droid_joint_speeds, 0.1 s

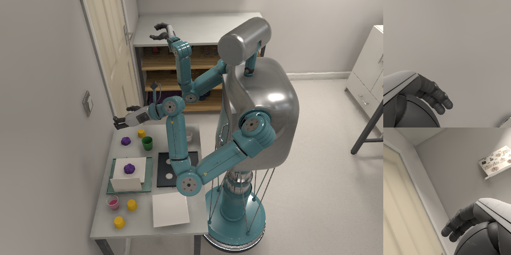R joints 45 8 -5 138 -60 -95 74, 435 -415 511, 87 -46 -20, -38 -87 32, 48, tips 16 17 124, 21 79 125, 4 82 125. L joints 58 19 -30 127 15 -103 118, 539 105 428, 62 -67 -40, -67 -72 16, 48, tips 15 -17 124, 21 -79 125, 4 -82 125. Torso joints 379. Base. Camera 311 892 1118, -3 -71 -70, -100 5 -1

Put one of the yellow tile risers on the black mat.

[-0.50, 0.15, -0.17, 0.02, 0.46, 0.01, 0.16, 0.41, 0.000, 0.000, 0.000, 0.000, 0.000, 0.000, 0.000, 0.000, 0.000, -0.27, 0.31, -0.15, 0.04, -0.06, -0.10, -0.15, 0.40, 0.000, 0.000, 0.000, 0.000, 0.000, 0.000, 0.000, 0.000, 0.000, -0.004, 0.000, 0.000, 0.00]
